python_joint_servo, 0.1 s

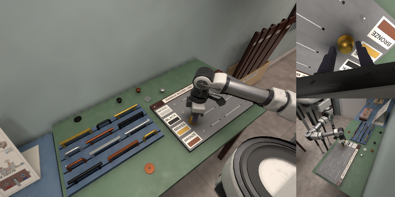R joints 97 82 -86 133 -93 98 168, 542 -183 61, 0 1 -100, -73 68 0, 44. Torso joints 620. Base. Camera 281 173 613, 63 -31 -71, -52 -85 -8
arm.servo_j([1.700, 1.435, -1.499, 2.316, -1.619, 1.711, 2.925])
arm.gripper.move(0.044)
torso.move(0.620)
base.move(0.000, 0.000, 0.000)

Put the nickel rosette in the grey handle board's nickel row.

arm.servo_j([1.627, 1.509, -1.469, 2.267, -1.549, 1.684, 2.903])
arm.gripper.move(0.054)
torso.move(0.622)
